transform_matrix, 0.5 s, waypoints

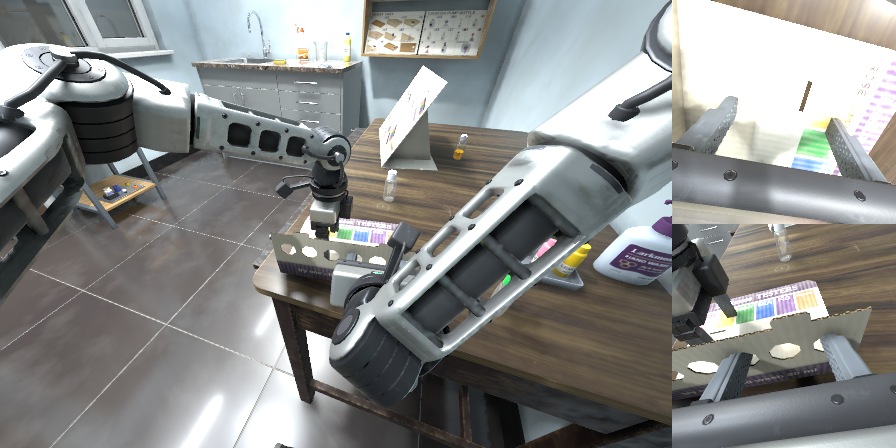R 408 -4 75, 91 -2 -42, -2 -100 0, 68. L 505 98 14, 0 0 -100, 100 -2 0, 90. Base. Camera 123 15 375, 77 14 -63, 18 -98 0
right matrix: 0.418 -0.020 0.908 0.408 -0.011 -1.000 -0.017 -0.004 0.908 -0.003 -0.418 0.075; gripper: 0.068
left matrix: 0.019 1.000 0.002 0.505 1.000 -0.019 0.003 0.098 0.003 0.002 -1.000 0.014; gripper: 0.090
base: 0.000 0.000 0.000

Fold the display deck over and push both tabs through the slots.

right matrix: 0.421 -0.022 0.907 0.414 -0.012 -1.000 -0.018 -0.003 0.907 -0.004 -0.422 0.071; gripper: 0.064
left matrix: 0.031 1.000 0.000 0.505 1.000 -0.031 0.004 0.098 0.004 0.000 -1.000 0.002
base: -0.001 0.000 0.000
